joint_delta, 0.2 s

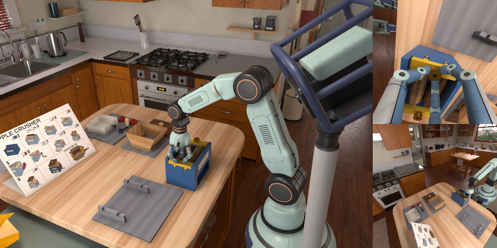R joints 25 14 108 2 54 1, 402 -187 1071, -1 -1 -100, 89 -45 0, 23, tips 0 -19 146, 18 10 146, -16 10 147. Torso joints 307. Base. Camera 194 823 1845, 15 -85 -50, -99 -17 -1

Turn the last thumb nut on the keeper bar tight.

R500499502500497775485t500513494i483493491m517488490 B500500500
